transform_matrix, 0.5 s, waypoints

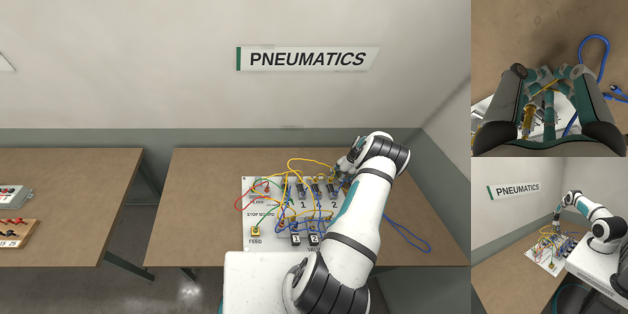R 622 -384 43, 1 0 -100, -100 -10 -1, 33, tips 0 -24 146, 23 -8 146, 14 20 146, -14 20 147, -23 -8 147. Base. Camera 20 184 933, 64 0 -77, 0 -100 0
matrix: 0.096 -0.995 0.005 0.622 -0.995 -0.096 0.003 -0.384 -0.002 -0.006 -1.000 0.043; gripper: 0.033; thumb: 0.000 -0.024 0.146; index: 0.023 -0.008 0.146; middle: 0.014 0.020 0.146; ring: -0.014 0.020 0.147; little: -0.023 -0.008 0.147
base: 0.000 0.000 0.000

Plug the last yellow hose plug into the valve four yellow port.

matrix: 0.097 -0.995 0.006 0.622 -0.995 -0.097 0.001 -0.384 -0.001 -0.006 -1.000 0.031; gripper: 0.029; thumb: 0.000 -0.022 0.146; index: 0.021 -0.007 0.146; middle: 0.013 0.018 0.146; ring: -0.012 0.017 0.147; little: -0.020 -0.006 0.147
